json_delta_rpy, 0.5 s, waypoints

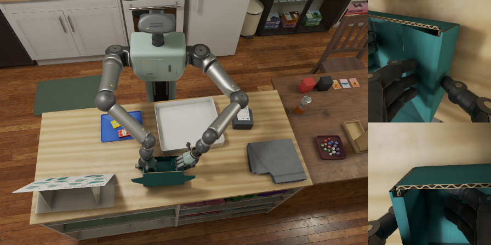R 609 -86 23, 2 -7 -100, -3 100 -7, 40, tips 0 -30 145, 23 28 146, 0 28 147, -23 28 146. L 627 117 65, 16 -43 -89, -2 90 -44, 30, tips 0 24 144, 23 -26 146, 0 -24 146, -23 -24 146. Base. Camera 1189 32 1584, -49 7 -87, 6 100 4

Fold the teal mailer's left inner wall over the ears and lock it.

{"right": {"position": {"x": -0.2, "y": 0.0, "z": -9.5}, "rotation": {"roll": -0.8, "pitch": -0.7, "yaw": -0.1}, "thumb": {"thumb_x": 0.0, "thumb_y": -0.3, "thumb_z": -0.1}, "index": {"index_x": 0.0, "index_y": 15.4, "index_z": 3.2}, "middle": {"middle_x": 0.0, "middle_y": 0.1, "middle_z": -0.1}, "ring": {"ring_x": 0.0, "ring_y": 0.4, "ring_z": 0.1}}, "left": {"position": {"x": -13.6, "y": -5.1, "z": -15.0}, "rotation": {"roll": 19.4, "pitch": -1.0, "yaw": -0.1}, "grip": 0.12, "thumb": {"thumb_x": 0.0, "thumb_y": -3.4, "thumb_z": 0.0}, "index": {"index_x": 0.0, "index_y": 2.4, "index_z": 0.0}, "middle": {"middle_x": 0.0, "middle_y": 1.2, "middle_z": 0.0}, "ring": {"ring_x": 0.0, "ring_y": 1.7, "ring_z": 0.0}}, "base": {"forward": 0.0, "left": -0.1, "turn_left": 0.0}}
